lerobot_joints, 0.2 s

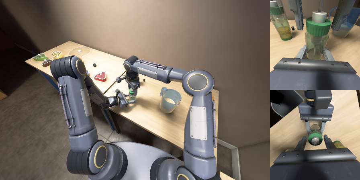R joints -20 61 40 67 -48 82 109, 475 117 125, -1 0 -100, 71 70 0, 61. L joints 8 44 -14 123 108 58 4, 478 114 38, 58 -74 -35, -79 -62 0, 55. Torso joints 511. Camera 49 16 661, 63 12 -77, 19 -98 0
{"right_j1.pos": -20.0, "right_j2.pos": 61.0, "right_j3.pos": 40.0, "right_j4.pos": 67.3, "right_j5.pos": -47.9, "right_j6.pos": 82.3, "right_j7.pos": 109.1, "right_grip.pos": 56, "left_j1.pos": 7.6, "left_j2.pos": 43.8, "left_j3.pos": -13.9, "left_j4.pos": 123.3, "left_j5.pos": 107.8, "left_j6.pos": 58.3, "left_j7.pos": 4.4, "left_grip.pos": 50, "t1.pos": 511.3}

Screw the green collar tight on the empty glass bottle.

{"right_j1.pos": -20.1, "right_j2.pos": 61.0, "right_j3.pos": 40.0, "right_j4.pos": 67.3, "right_j5.pos": -47.8, "right_j6.pos": 82.3, "right_j7.pos": 109.5, "right_grip.pos": 60, "left_j1.pos": 7.6, "left_j2.pos": 43.8, "left_j3.pos": -13.8, "left_j4.pos": 123.5, "left_j5.pos": 108.0, "left_j6.pos": 58.3, "left_j7.pos": 4.2, "left_grip.pos": 39, "t1.pos": 511.4}
